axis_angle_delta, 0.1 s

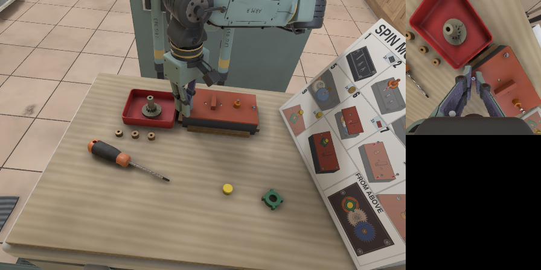R 593 62 81, 0 0 -100, -81 59 0, 8. Base. Camera 1032 135 516, -63 -3 -78, -14 99 7

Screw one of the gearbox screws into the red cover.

position: -0.2 0.3 0.0; rotation: 0.00 0.00 -1.00 30.9; gripper: 0.0
